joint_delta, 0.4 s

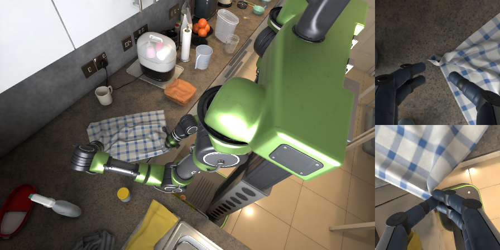R joints -55 -12 112 7 -55 150, 329 95 952, 26 0 -97, -20 -98 -5, 0, tips 0 -6 144, 12 1 145, -12 4 147. L joints 27 10 103 40 -99 82, 555 380 1032, 31 15 -94, 26 -96 -7, 36, tips 0 27 145, 12 -27 146, -12 -26 147. Torso joints 774. Base. Camera 63 467 1903, 23 -49 -84, -84 -53 9

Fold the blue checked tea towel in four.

R500500500500500499501t500526483i500481489m500476486 L498544428492434477539t500520500i500481500m500481500 B500500500
